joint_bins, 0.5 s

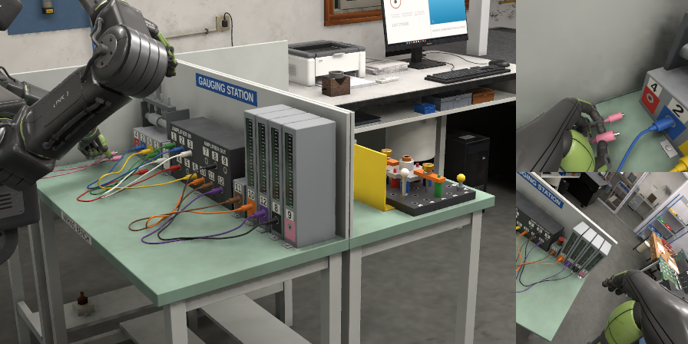R joints 142 50 -78 121 111 -105 75, 301 -165 441, 0 0 -100, 100 0 0, 96, tips 15 -12 123, 21 106 124, 4 106 125, -13 107 122, -28 104 102. L joints 89 69 -120 64 -122 40 -57, 536 659 24, 49 -8 -87, -1 -100 9, 0, tips 16 -35 106, 22 -58 108, 6 -43 70, -10 -40 62, -21 -39 56. Torso joints 381. Base. Camera -261 -1505 710, 50 81 -31, 85 -53 -3

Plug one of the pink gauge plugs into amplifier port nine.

128 128 128 128 128 128 128 255 128 128 128 128 128 128 128 128 128 128 128 128 128 128 128 135 134 130 136 127 135 123 1 128 134 131 127 123 131 128 128 124 128 127 125 127 127 126 128 128 128 128
